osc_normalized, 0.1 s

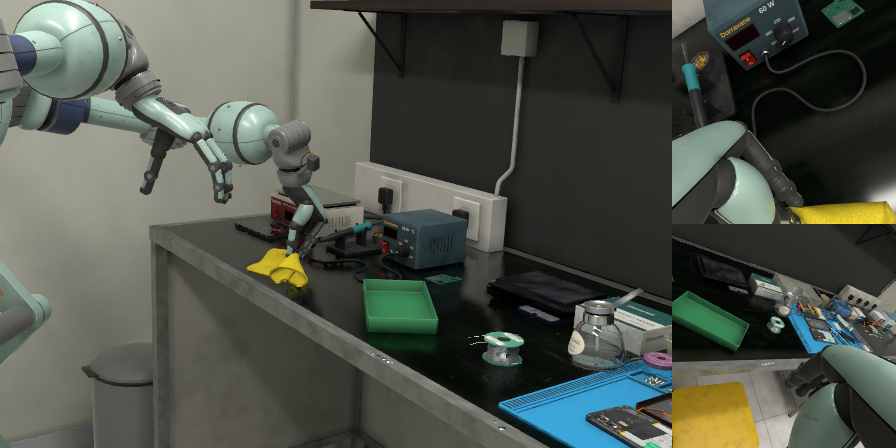R 482 15 227, 0 0 -100, 100 0 0, 96, tips 15 -12 123, 21 106 124, 4 106 125, -13 107 122. L 555 394 39, -24 -34 -91, -51 -75 42, 0, tips 13 -34 125, 24 -48 125, 6 -50 125, -10 -43 55. Camera 911 -1066 460, -18 95 -23, 98 20 4

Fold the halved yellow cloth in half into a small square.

[0.000, 0.000, 0.000, 0.000, 0.000, 0.000, -1.00, 0.000, 0.000, 0.000, 0.000, 0.000, 0.000, 0.000, 0.000, 0.000, 0.000, 0.000, 0.000, 0.019, 0.027, -0.017, 0.023, -0.025, -0.004, 1.00, 0.000, 0.000, 0.000, 0.000, 0.000, 0.000, 0.000, 0.000, 0.000, 0.000, 0.000, 0.000]
